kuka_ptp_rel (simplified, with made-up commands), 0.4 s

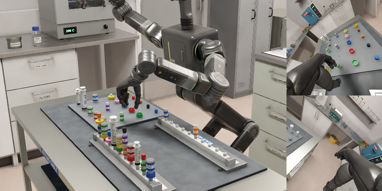R joints 148 65 -77 89 -84 115 -154, 370 -395 1273, 0 0 -100, 100 0 0, 96, tips 15 -12 123, 21 106 124, 4 106 125, -13 107 122, -28 104 102. L joints 76 52 -43 80 99 -92 -44, 535 304 959, 0 0 -100, -35 94 0, 40, tips 15 -20 124, 23 -75 125, 7 -74 125, -10 -40 66, -21 -39 59. Torso joints 213. Base. Camera 1241 1654 1534, -46 -82 -33, -87 50 -2

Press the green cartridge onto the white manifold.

R: PTP_REL {A1 0.05, A2 0.02, A3 0.03, A4 0.07, A5 0.03, A6 0.05, A7 0.06}
L: PTP_REL {A1 0.69, A2 -6.85, A3 -1.75, A4 -4.96, A5 -0.59, A6 -1.64, A7 -6.72}
L: GRIP(40.5)
